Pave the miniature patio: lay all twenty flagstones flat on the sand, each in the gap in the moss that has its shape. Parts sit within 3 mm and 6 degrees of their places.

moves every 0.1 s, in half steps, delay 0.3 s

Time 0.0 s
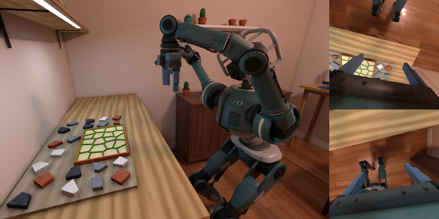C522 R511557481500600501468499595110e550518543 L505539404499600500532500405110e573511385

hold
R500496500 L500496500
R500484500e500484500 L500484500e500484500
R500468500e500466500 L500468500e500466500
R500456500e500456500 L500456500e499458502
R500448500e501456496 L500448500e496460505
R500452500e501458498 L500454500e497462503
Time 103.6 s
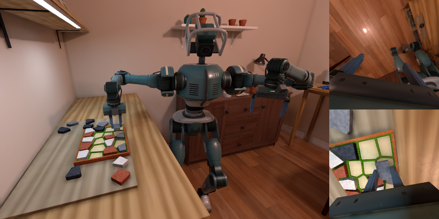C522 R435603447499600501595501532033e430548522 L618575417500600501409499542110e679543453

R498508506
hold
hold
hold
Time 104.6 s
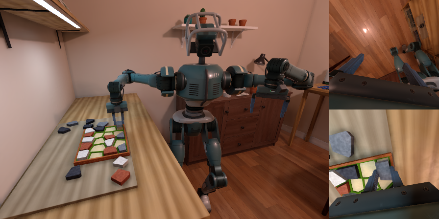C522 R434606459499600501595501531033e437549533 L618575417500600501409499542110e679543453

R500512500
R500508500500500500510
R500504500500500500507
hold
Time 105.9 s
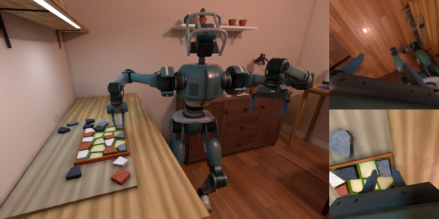C522 R434606459499600501595501531040e437548533 L618575417500600501409499542110e679543453

R399500516501436498500e494502492
R392502518500428500500e491506489
R390502517500426500500e486504480
R390502517500428500500e483502475
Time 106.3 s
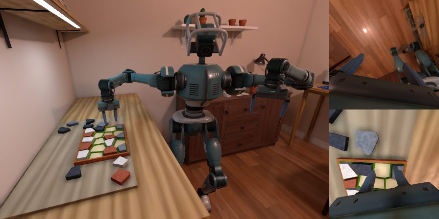C522 R419603461500600501580500560049e437548534 L618575417500600501409499542110e679543453

R395510517499432502500e481500470
R406520514501438503500e479502468
R431524510501454503500
R456522506501470503500
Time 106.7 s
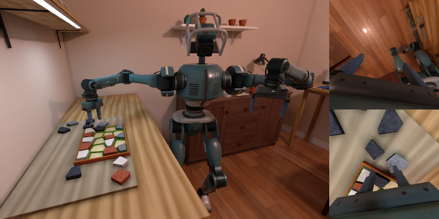C522 R398603465500600501544499590049e435549529 L618575417500600500409499542110e679542453

R478514503499486502500
R496508501500496500500
R500504500
hold
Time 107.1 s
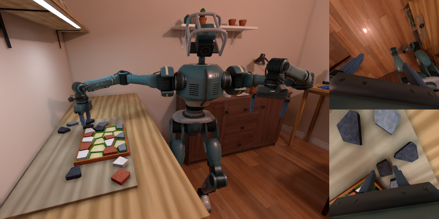C522 R382608467499600501509499600049e431549524 L618575417500600501409499542110e679543453

hold
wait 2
R501508498
R501514498499500502500
R501518498
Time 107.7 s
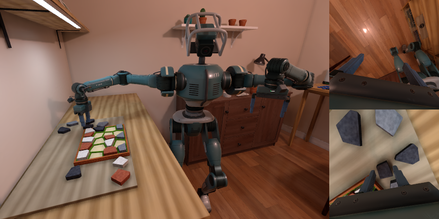C522 R382609467500600501508499600049e431550523 L618575417500600501409499542110e679543453

R500518500500500500492
hold
R500504500
R500500500500500500492
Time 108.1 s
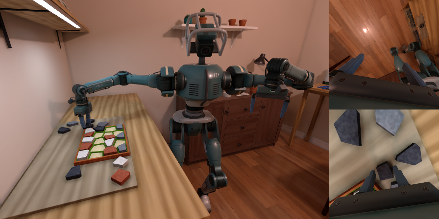C522 R382612467499600501508499600049e431550523 L618575417500600501409499542110e679543453

hold
hold
R500498500
R500484500500500500492
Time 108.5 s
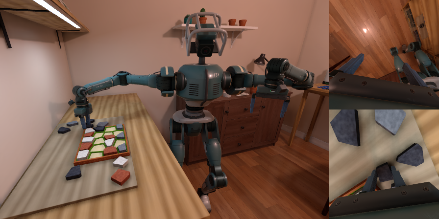C522 R382613467499600501508499600039e431550523 L618575417500600501409499542110e679543453

R503468499500502500500
R507458492500510500500e500498500
R513456481500522500500
R524468462500544500500
R534484444500564500500
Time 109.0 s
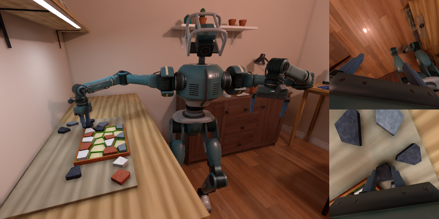C522 R382610467499600501509499600038e431549523 L618575417500600501409499542110e679543453

R540494433498574499500e485502470
R542498432498580499500e486504468
R545500431498584499500e482506460
R545500429498584499500
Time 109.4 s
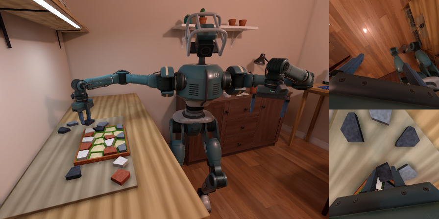C522 R387603459499600501539500592038e429548520 L618575417500600501409499542110e679543453

R544500428498584499500
R543500430501584498500
R543498430500584500500
R543498430500582500500e486506449
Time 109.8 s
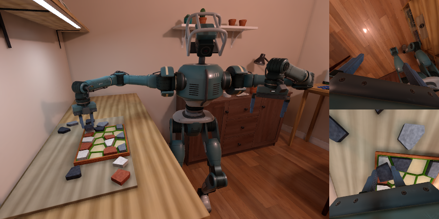C522 R396603444499600500585500552038e426549512 L618575417500600501409499542110e679543453

R545500429498584499500
R543500430497584501500
R545498431499582502500
R543498430500582500500
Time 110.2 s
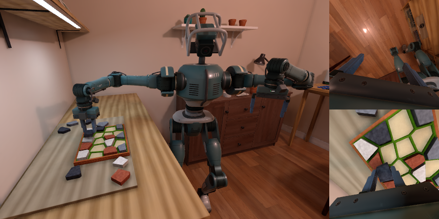C522 R405603430500600501600500500038e423549501 L618575417500600501409499542110e679543453

R543500430500584500500
R542500432500584500500
R542498434500580500500
R537500441500572500500
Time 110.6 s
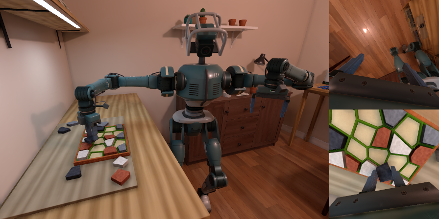C522 R414603415499600500581501442038e422549487 L618575417500600501409499542110e679543453

R528506457499552502500
R518512472497534501500
R506512487498516499500
R501508498
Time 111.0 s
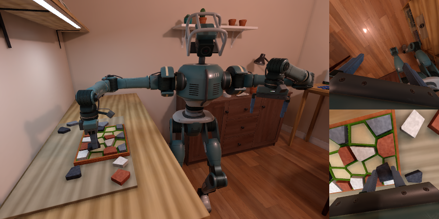C522 R424603399500600501527501404038e423549473 L618575417500600501409499542110e679543453

R500502500500500500500
hold
hold
R500500500
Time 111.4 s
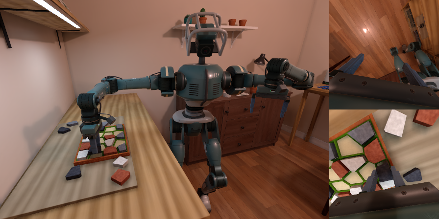C522 R427605395500600500512500401038e424550470 L618575417500600501409499542110e679543453

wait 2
R499508502
R501516503
R501520503
R500518500
R500516500
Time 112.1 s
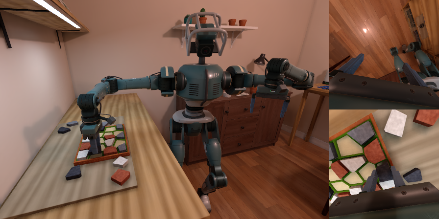C522 R427605395499600500512500401038e424550470 L618575417500600501409499542110e679543453

R500510500500500500510
R500504500500500500507
hold
hold
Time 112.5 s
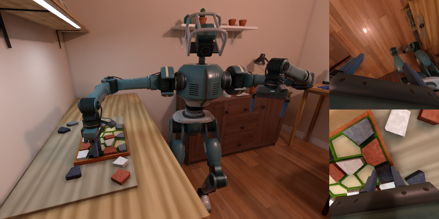C522 R427610395499600500512500401038e424551470 L618575417500600501409499542110e679543453

hold
R500500500
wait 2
R500486500
R499472497
R495466490500498500500
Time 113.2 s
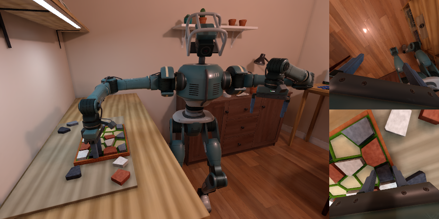C522 R427610395499600500512500401045e424551470 L618575417500600501409499542110e679543453

R488472475500494500520
R476484452500488500500e515494450 Le498500499
R467496430500484500500e523496426
R462508419500482500500e534500414
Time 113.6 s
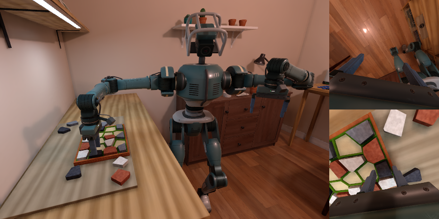C522 R426605394499600500513500401045e424550469 L618575417500600501409499542110e679543453

R463520424500482500500
R473524444499486502500
R484524467499492502500
R491516484
